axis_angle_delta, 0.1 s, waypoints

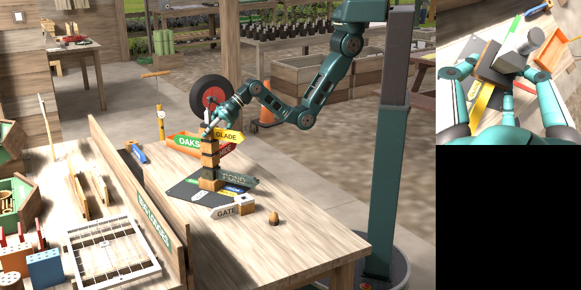R 560 279 260, 64 -13 -76, -19 -98 0, 48, tips 0 -63 155, 15 9 154, -15 9 154. Base. Camera -121 1880 892, 36 -86 -38, -93 -37 -5

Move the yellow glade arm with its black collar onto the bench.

position: 0.0 0.0 0.0; rotation: -0.50 -0.60 0.62 0.3; gripper: 3.3; thumb: 0.0 3.6 -0.3; index: -1.1 -0.6 -0.4; middle: 0.9 -0.5 -0.4
base: 0.0 0.0 0.0
